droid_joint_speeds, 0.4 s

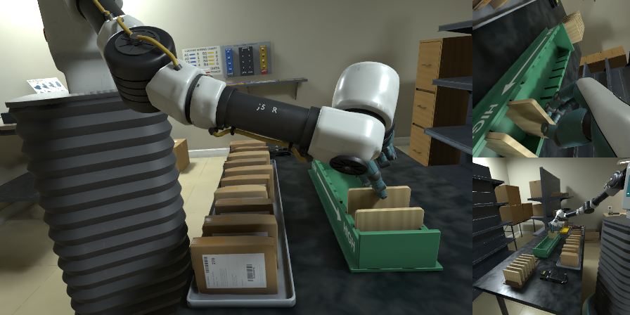R joints 12 55 44 -75 68 52, 432 -559 854, 39 -15 -91, 42 91 3, 3, tips 15 38 124, 24 56 125, 6 56 125, -11 42 56, -22 42 51. Torso joints 381. Base. Camera 39 -931 1093, 32 90 -31, 93 -36 -9

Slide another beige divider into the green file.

[0.05, -0.06, -0.11, -0.04, 0.00, -0.09, 0.99, -0.005, -0.038, 0.012, 0.003, 0.019, 0.007, 0.001, 0.018, 0.007, 0.001, -0.003, 0.001, 0.000, 0.000, 0.000, 0.000, 0.000, 0.000, 0.000]
